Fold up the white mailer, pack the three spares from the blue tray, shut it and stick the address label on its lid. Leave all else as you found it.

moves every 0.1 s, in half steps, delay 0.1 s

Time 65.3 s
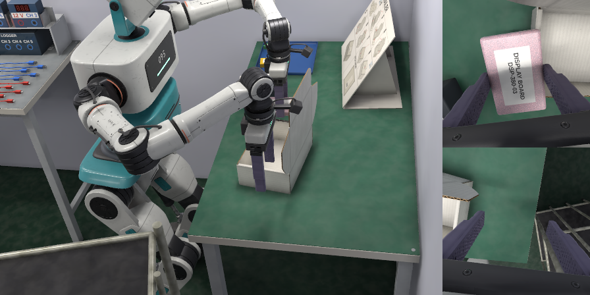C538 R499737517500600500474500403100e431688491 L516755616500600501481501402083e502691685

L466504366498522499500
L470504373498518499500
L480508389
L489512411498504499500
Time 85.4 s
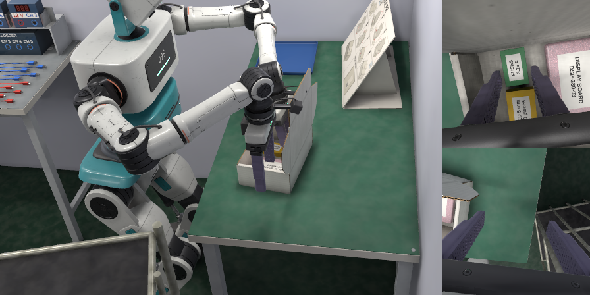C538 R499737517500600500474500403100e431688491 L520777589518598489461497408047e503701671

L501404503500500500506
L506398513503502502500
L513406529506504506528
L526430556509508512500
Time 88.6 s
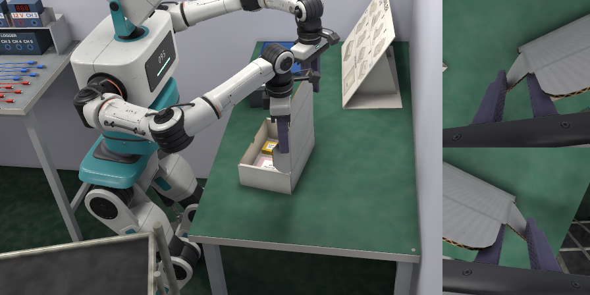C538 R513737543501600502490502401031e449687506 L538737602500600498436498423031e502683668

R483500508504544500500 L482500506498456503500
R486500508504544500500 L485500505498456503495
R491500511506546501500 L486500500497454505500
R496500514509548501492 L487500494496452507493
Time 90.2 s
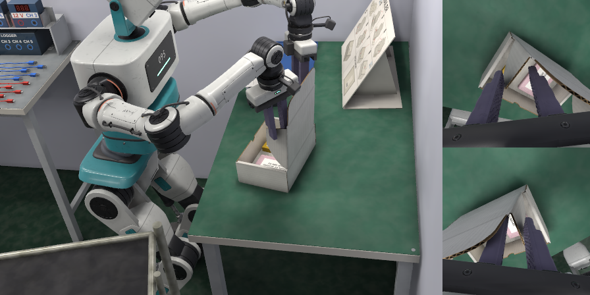C538 R510732553506599512415511449035e447686504 L529732598494599488524489403040e501681673

R494420501491468492500 L526438537493534500500
R503412514481460488490e505428534 L553450554488540504518
R512408522475458487500e502412546 L575482554486536508500
R520414522476458485500e502420550 L581518541486526510500
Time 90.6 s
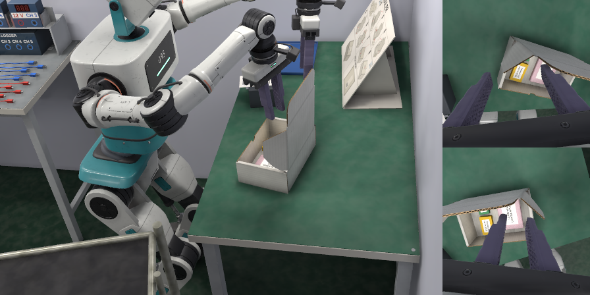C538 R509713554510599505432510427030e446676507 L537719607490598482498482402078e500678676

R546442521477460488500e518448563 L556564509493516507500
R572470521479466489500 L522596480
R556490516487480494500 L506576478
R520498505495492497500 L501530491
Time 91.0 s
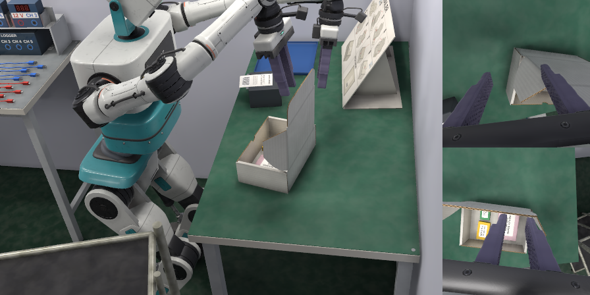C538 R520702559518598493456502410030e450664521 L546734608483596479489477403078e502685670

R501500498
hold
R502504501500502500500 L503500499
R503518499500508500500 L511500493498506499500
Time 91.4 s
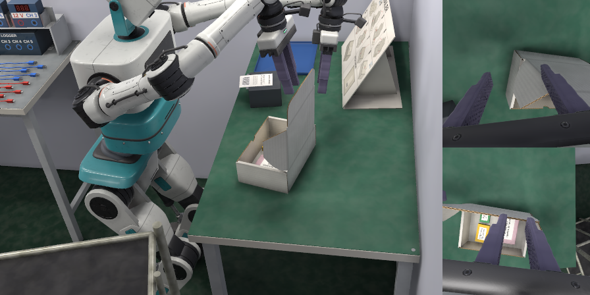C538 R521702559519598492457501410030e451663523 L546735608484596479489477403078e502687670

R501532498500514500500 L517500487500514500500
R499530497502512501500 L515500491500512500500
R494518501
R479510511
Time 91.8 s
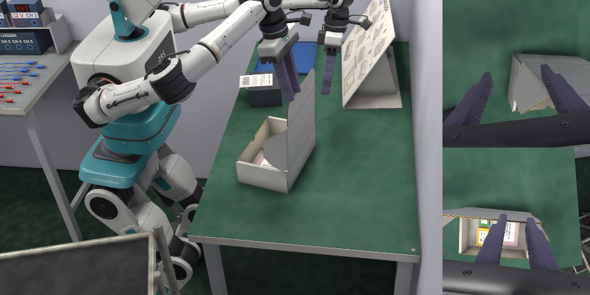C538 R521707559519598491450501413030e452665522 L549735606482596480482477404078e502686663

R464512520
R451520526498500499500 L501502498
R443530531498500499500
R446546530499498497500
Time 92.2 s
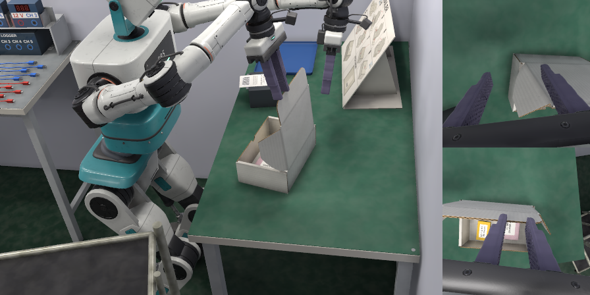C538 R512708563521597489450501414030e450665519 L549735606482596480482477404078e502686663

R456564525498498496500
R471580517498498496500
R481578512496498495500
R491572506496500491500e500518488
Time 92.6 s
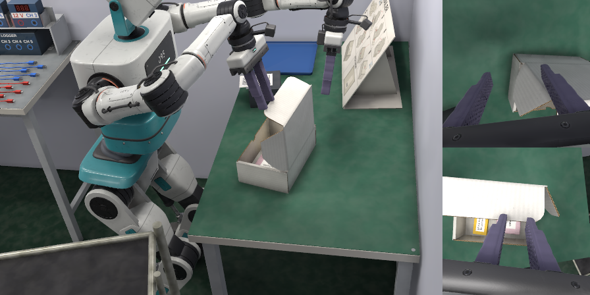C538 R504720567526596487450502413030e447667514 L549735606482596480482477404078e502686663

R504570500494500487500
R517562492492500483500
R521548489492500483500
R507504497496498495500
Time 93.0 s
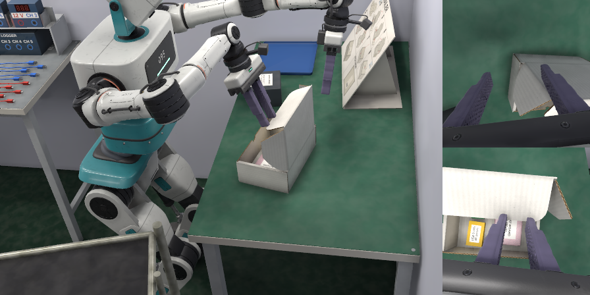C538 R505734567536591482450503413030e448671512 L549735606482596480482477404078e502686663

R491456504504498509500
R496420502509500520500
R508408491511502523503
R505420458512502519500
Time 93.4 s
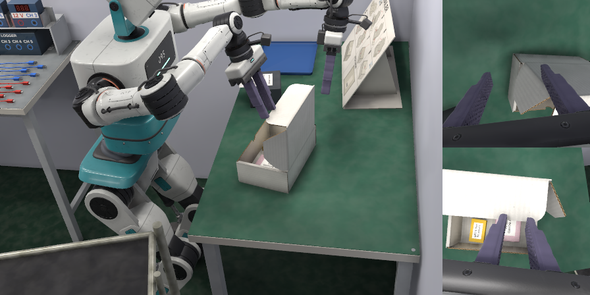C538 R505723567529595485450502413030e447669512 L549735606482596480482477404078e502686663

R494442423513502513519
R486476402520506510500
R482506397527510510516
R482522397531512510500e437544428
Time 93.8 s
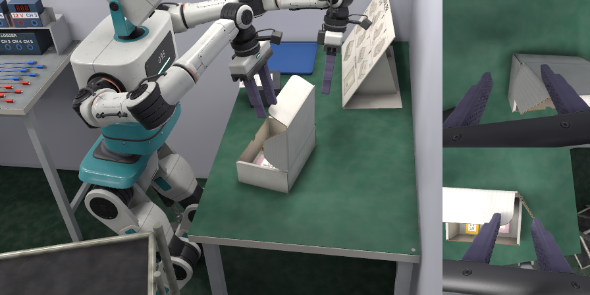C538 R504713553520598495448506415049e441669505 L549735606482596480482477404078e502686663

R488528401530514512511
R520542430531516515500
R553556467527514517500
R559578499518510513500
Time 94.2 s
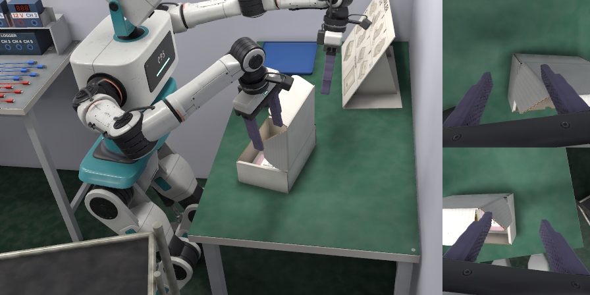C538 R505721532510597520437522426076e431679493 L549735606483596480482477404078e502686663

R544590520509506508500
R522562518
R509522508
hold
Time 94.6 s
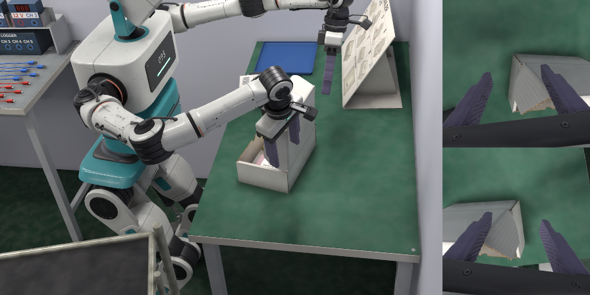C538 R513735534505596526433523429076e438687496 L549735606482596480482477404078e502686663

hold
R512500526 L487500475
R522500551 L473500453
R526502561 L467500444
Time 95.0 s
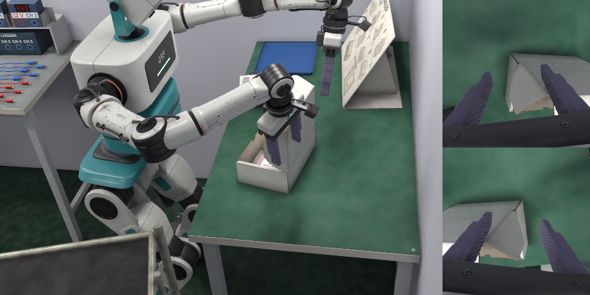C538 R514735538506596526433523429076e440687497 L547735602482596480482477404078e502686662

R524500560e530492531 L466500448
R508500559499500494500e516488517 L458500458498500496500
R493500557496500491500 L451500472495500492500
R490500550496500491500 L453502480495500492500
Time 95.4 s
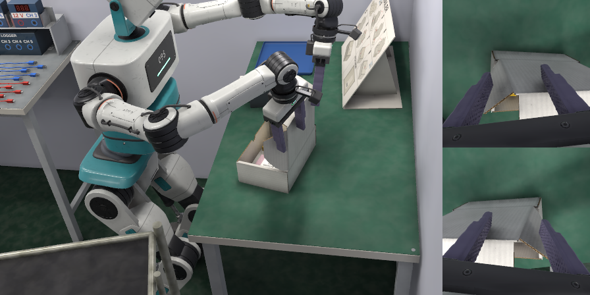C538 R518736551508597525434524429076e446685503 L538735592484597479482476405078e501686661

R495502546498500492500 L460504480495500492500
R487508537496500491500 L464510490495500490500
R474514526494500487500 L464514506491500488500
R466518524493500484500 L460518511490502486500e500508568
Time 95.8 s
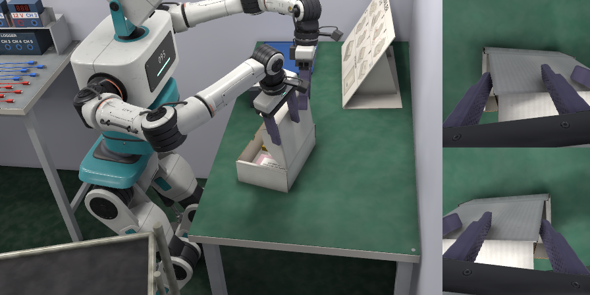C538 R515736559515597520435525428077e445684503 L530736590493597476480476405079e502687670

R466520524494500482500 L461520509490500486500e497506562
R469522523496498483500 L463522510491500488500e495506553
R470524522495498485510 L464524508490502489509
R473526521495500485500 L467526508489502488500
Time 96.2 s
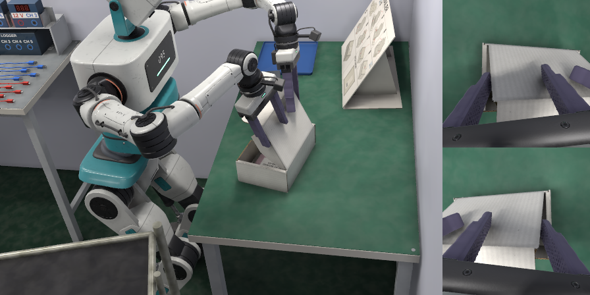C538 R507740563527595515439529426078e440684498 L523740594504596471477473407079e502688684

R474530519495500485512 L470530510490500486511
R475534513495498485500 L474534512490500486500
R475532506494498487509 L479536515491502488500
R484512495495500492500 L488524511
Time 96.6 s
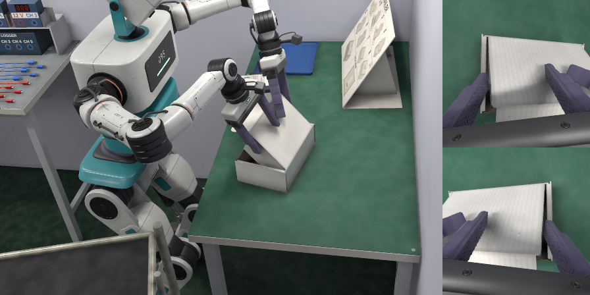C538 R502747566538592510443532424095e437685496 L517747596515592464473469409090e500691694

R495484485
R499458478
R499444478502504504500
R495452481508524514500e493470503 L500502500500500500500
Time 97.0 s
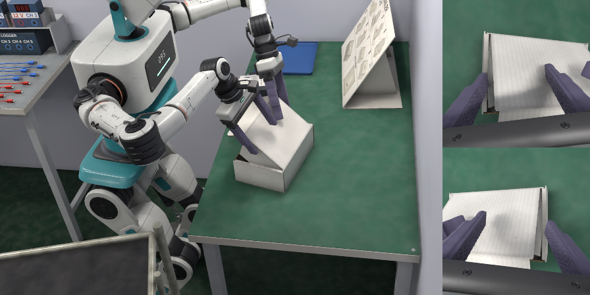C538 R500742563540591509443532424094e434685494 L516749597516591463472468409090e499693697

R492466483514544527496
R489474488515554533500
R488476493513558532491
R486480500511560528500
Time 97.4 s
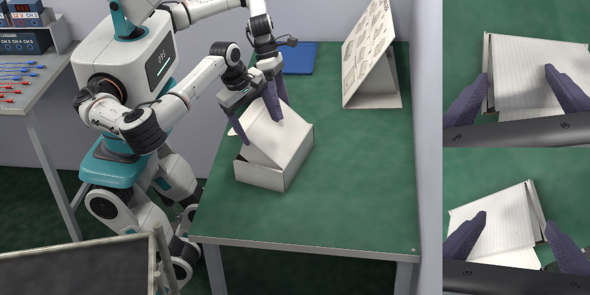C538 R499735560526596507420526446094e435679496 L516749597517591462473468409090e499693697

R484486511509562524494
R484494523504566517500
R483500532500566512494e522472533
R481504538498566511500e523468538
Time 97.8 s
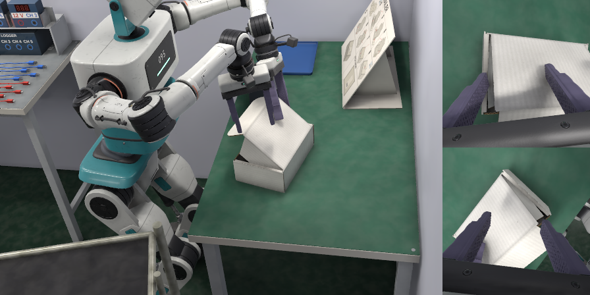C538 R495732563511599504401511498074e440675501 L516749597516591462473468409090e499693697

R482508541496566510496
R487524539496554507500
R495538535498540503500
R498530522501522503500
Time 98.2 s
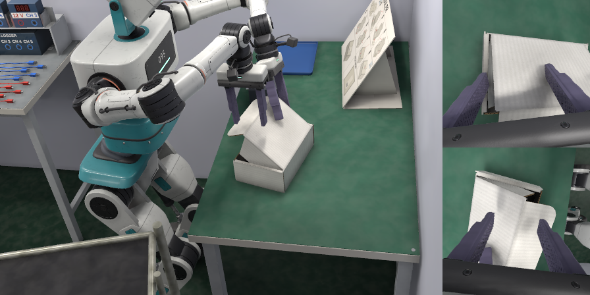C538 R492734571505600498407506537070e446670510 L516749597516591462473468409090e499693697

hold
hold
hold
R491516506502502504500
